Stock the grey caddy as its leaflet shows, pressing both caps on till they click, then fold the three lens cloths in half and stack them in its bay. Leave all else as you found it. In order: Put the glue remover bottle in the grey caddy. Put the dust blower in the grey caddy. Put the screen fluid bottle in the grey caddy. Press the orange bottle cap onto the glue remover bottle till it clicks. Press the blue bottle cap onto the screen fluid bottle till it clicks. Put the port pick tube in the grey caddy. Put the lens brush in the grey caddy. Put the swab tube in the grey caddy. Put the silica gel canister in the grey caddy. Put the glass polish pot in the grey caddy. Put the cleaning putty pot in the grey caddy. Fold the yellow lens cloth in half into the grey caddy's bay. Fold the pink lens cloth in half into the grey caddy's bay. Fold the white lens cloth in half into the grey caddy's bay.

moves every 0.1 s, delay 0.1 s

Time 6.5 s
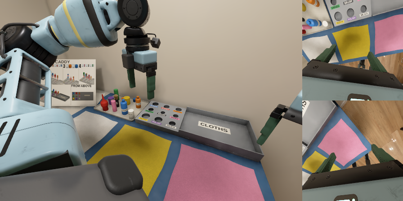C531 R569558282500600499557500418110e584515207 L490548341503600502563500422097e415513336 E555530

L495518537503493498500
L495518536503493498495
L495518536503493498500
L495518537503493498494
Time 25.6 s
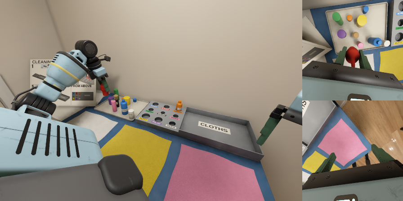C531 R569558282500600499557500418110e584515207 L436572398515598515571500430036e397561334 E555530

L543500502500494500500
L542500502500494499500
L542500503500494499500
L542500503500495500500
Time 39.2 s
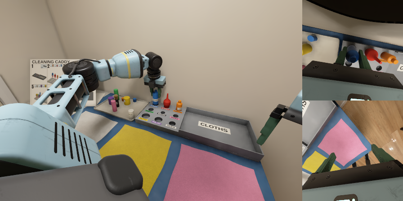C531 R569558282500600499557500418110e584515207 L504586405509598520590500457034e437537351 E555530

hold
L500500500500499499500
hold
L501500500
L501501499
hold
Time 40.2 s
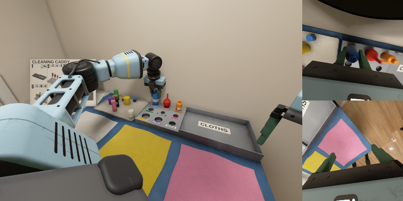C531 R569558282500600499557500418110e584515207 L505587405510598520591500458034e436538351 E555530

L500504500
L500504500
L500505500
L500505500
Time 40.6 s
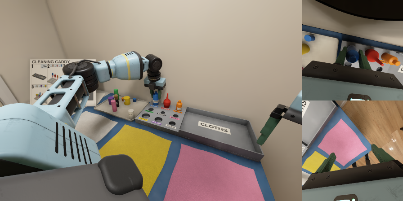C531 R569558282500600499557500418110e584515207 L505589405510598520591500458034e436538352 E555530

L500504500
L500503500
L500503500
L500503500
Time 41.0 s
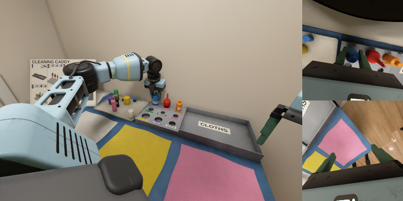C531 R569558282500600499557500418110e584515207 L505591405510598520591500458034e436539352 E555530

hold
L499501500
L500501500
L500502500
hold
L500500500
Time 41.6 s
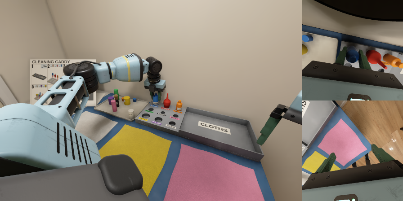C531 R569558282500600499557500418110e584515207 L505592405509598520591500458034e436539352 E555530

hold
hold
hold
hold
hold
L500500500500500500517
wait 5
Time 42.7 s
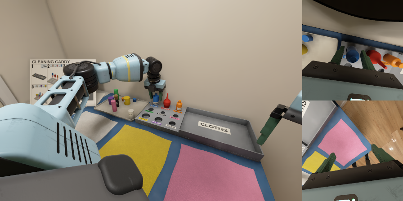C531 R569558282500600499557500418110e584515207 L505592405509598520591500458051e436539352 E555530

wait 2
L500494500
L499486500
L498475500
L496468502
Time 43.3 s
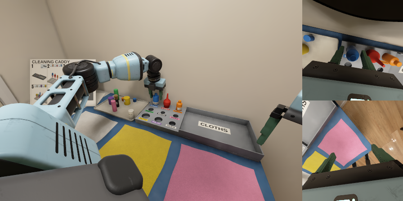C531 R569558282500600499557500418110e584515207 L505589405509598520591500458051e436538351 E555530

L487474505500495500500
L478485509499489500496
L470493513498486500500
L467498514498485500497
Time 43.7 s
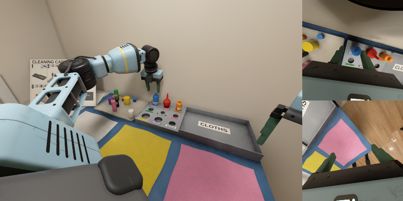C531 R569558282500600499557500418110e584515208 L499578408508598520594499465048e434535351 E555530

L466500513499484500500
L465500513499484501500
L466500514499485501500
L466501514498485500496
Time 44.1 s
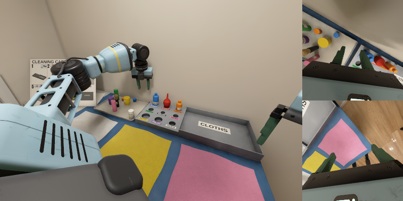C531 R569558282500600499557500418110e584515207 L484578413503598519599499488045e429537350 E555530

L466500513498485500500
L466500513499484500496
L466500513499484500500
L467500514498485500500
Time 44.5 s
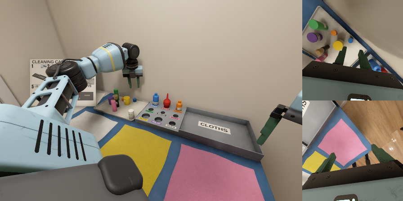C531 R569558282500600499557500418110e584515207 L469578419499599517599499512037e425538349 E555530

L466500514498485501500
L468502513499485501497
L475509510500488500500
L483517507500492500500
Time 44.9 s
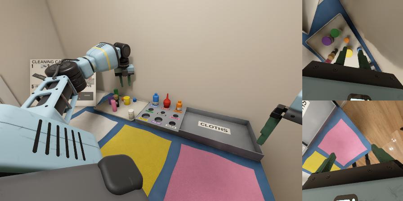C531 R569558282500600499557500418110e584515207 L454578425495599513594500534034e425538349 E555530

L491519504
L497515501500499500500
L500508499
hold
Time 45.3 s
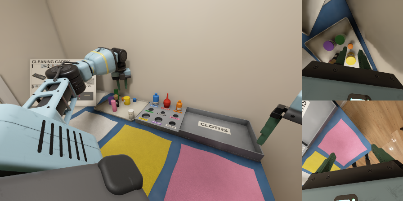C531 R569558282500600499557500418110e584515207 L449585426494599513591500541034e423540349 E555530

hold
hold
hold
L499502500
L498505499
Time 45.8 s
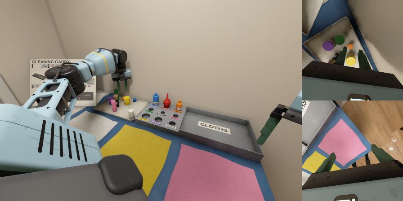C531 R569558282500600499557500418110e584515207 L449586426494599513591500541034e423541349 E555530

L497511498
L497516498499500500500
L498519498
L500520499
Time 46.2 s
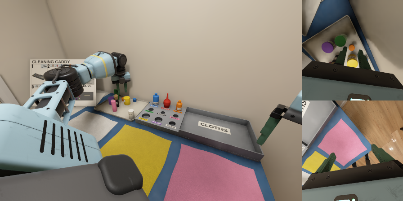C531 R569558282500600499557500418110e584515207 L448591425494599512591500541034e421542348 E555530

L500520500
L500520500
L500519500
L500517500
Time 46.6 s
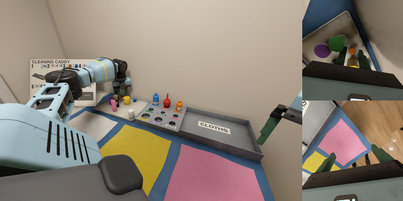C531 R569558282500600499557500418110e584515207 L448600425494599512591500541034e421545348 E555530

L500513500
L501508500e499505501
hold
hold
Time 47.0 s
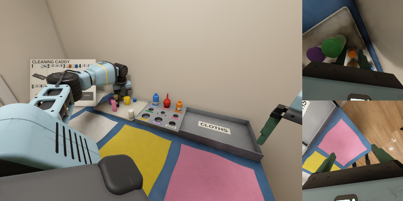C531 R569558282500600499557500418110e584515207 L448605425494599512591500541034e420547348 E555530

L500500500
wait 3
L500500500500500500493
hold
L500499500500500500493
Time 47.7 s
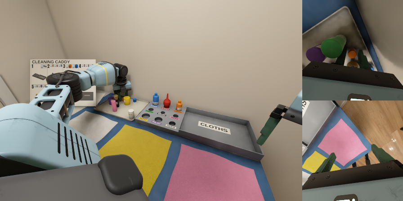C531 R569558282500600499557500418110e584515207 L448605425494599512591500541030e420547348 E555530

L500499500500500500493
L500500500500500500493
hold
L500500500500500500493
L500500500
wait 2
L500494500
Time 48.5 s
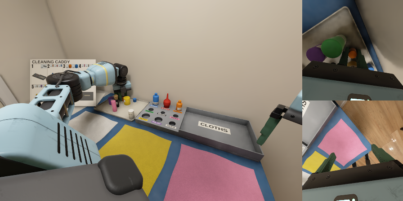C531 R569558282500600499557500418110e584515207 L448605425494599512591500541023e420547348 E555530

L500486500
L500475500
L500466500
L499460500
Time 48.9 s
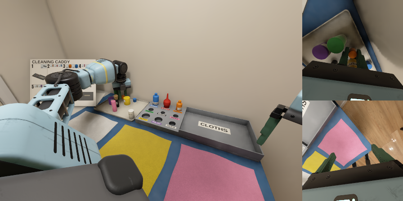C531 R569558282500600499557500418110e584515207 L448599425495599512591500541023e420545348 E555530

L501460498
L508467493500504501500
L517475486500508501500
L525484479500512500500
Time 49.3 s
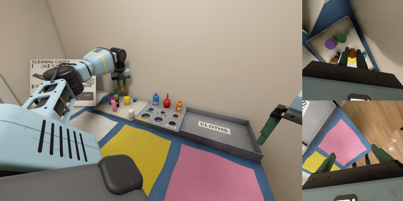C531 R569558282500600499557500418110e584515207 L450583424495599512592500539023e422541348 E555530

L529492475500514500500
L531496474500515500500
L532497474500515500500
L532496474500515500500
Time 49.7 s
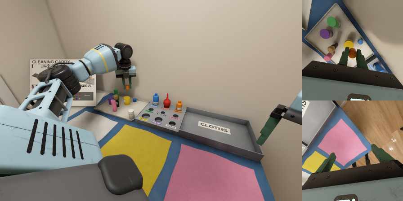C531 R569558282500600499557500418110e584515207 L461578416496599514597500523023e419541347 E555530

L532496474499515500500
L532496474499515500500e505500502
L533497475500515500500
L534499478500512500500
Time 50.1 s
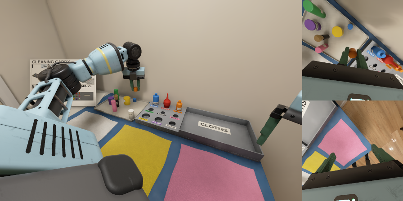C531 R569558282500600499557500418110e584515207 L477576403500599514600500497023e420540348 E555530

L537499481500509499500
L538499483499508500500
L537500483499508500500
L537500483500508500500
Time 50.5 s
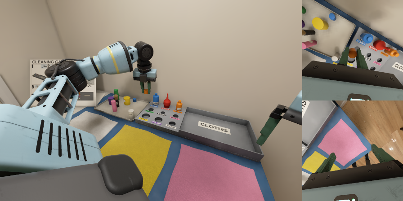C531 R569558282500600499557499418110e584515207 L493575394502599514598500481023e427537349 E555530

L537500483500509500500
L538499483500509499500
L538500485500508499500
L539500489500507500500e532494502
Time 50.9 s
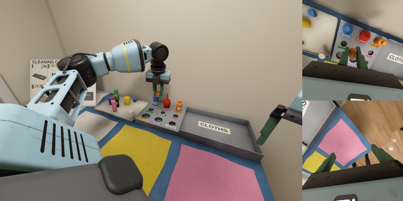C531 R569558282500600499557499418110e584515207 L509575387504599513595500468023e437532350 E555530

L539501495499506500500
L539503504499505500500
L537504512500503500500
L533509513500502500500
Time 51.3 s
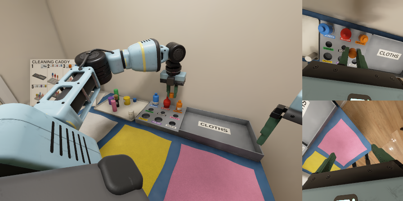C531 R569558282500600499557499418110e584515207 L526576385505599512591500459023e453529350 E555530

L527512512
L515514507
L504512503
L499507501
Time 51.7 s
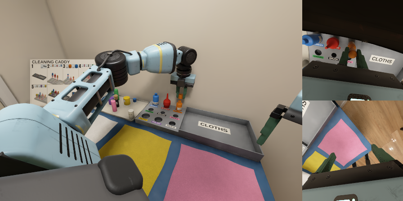C531 R569558282500600499557500418110e584515207 L537581389505599512591500458023e466530349 E555530

hold
hold
hold
hold
hold
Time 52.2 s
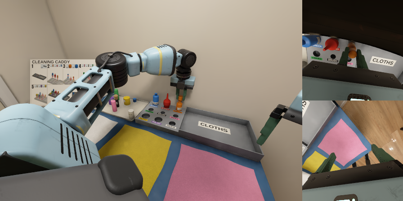C531 R569558282500600499557500418110e584515207 L537582390505599512591500458023e466531349 E555530

L500501500499501500500
L500502500
L500502500
L499502500
L499503500
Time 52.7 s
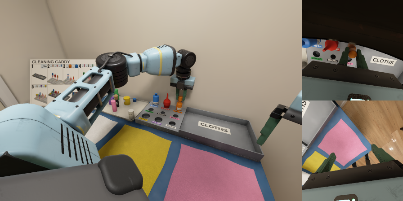C531 R569558282500600499557500418110e584515207 L537583390505599511590500457023e466531349 E555530

hold
L500502500
L500503499
L500503499
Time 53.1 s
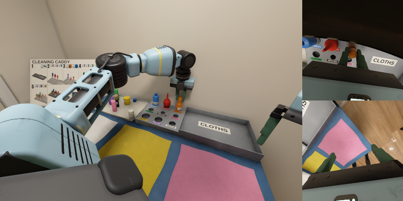C531 R569558282500600499557500418110e584515207 L537584390505599511590500457023e466532350 E555530

L500503500
L500503501
L500503500
L500503500
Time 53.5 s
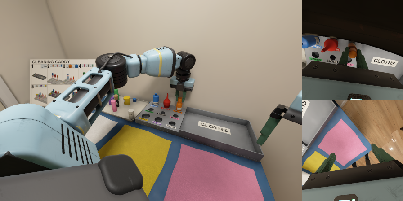C531 R569558282500600499557500418110e584515207 L537585390505599511590500457023e465532350 E555530

L500503500
L500502500
L500502500
L500502500
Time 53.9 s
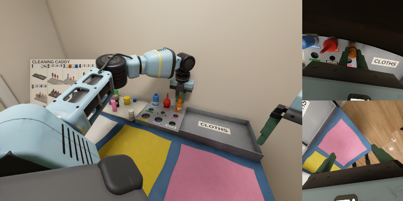C531 R569558282500600499557500418110e584515207 L537586390505599511590500457023e465532350 E555530

L500503500
hold
L500503500
L500504500
L500505500
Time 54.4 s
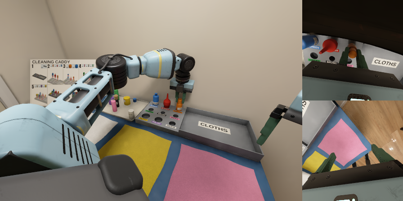C531 R569558282500600499557500418110e584515208 L537587390506599511590500457023e465533350 E555530

hold
L500500500
hold
hold
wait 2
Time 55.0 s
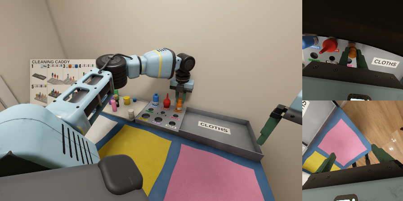C531 R569558282500600499557500418110e584515207 L537587390505599511590500457023e465533350 E555530

hold
L500502500
L500505500
L500508500
L500511500
L500513500
